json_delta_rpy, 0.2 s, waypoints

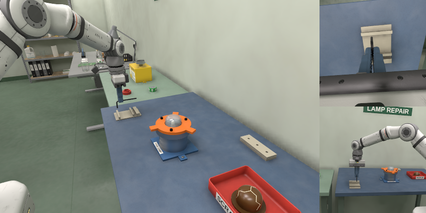R 495 497 91, -1 -1 -100, 1 100 -1, 4. Camera 385 -311 419, 31 85 -42, 93 -36 -4

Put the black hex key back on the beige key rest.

{"arm": {"position": {"x": 0.0, "y": 0.0, "z": -10.0}, "rotation": {"roll": -10.3, "pitch": -0.3, "yaw": 0.1}, "grip": 0.06}}
